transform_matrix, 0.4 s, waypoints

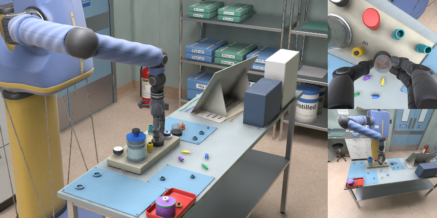R 676 -54 54, 0 0 -100, -41 91 0, 39, tips 0 -32 176, 15 30 178, -15 29 178. Base. Camera 1767 -1875 1052, -46 80 -38, 87 50 0
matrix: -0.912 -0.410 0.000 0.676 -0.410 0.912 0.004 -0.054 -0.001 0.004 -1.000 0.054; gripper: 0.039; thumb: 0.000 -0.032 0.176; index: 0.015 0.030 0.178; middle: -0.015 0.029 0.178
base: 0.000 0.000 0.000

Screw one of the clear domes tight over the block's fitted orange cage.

matrix: -0.925 0.381 -0.006 0.675 0.381 0.925 0.002 -0.054 0.007 0.000 -1.000 0.055; gripper: 0.024; thumb: 0.000 -0.010 0.169; index: 0.015 0.013 0.173; middle: -0.015 0.013 0.173
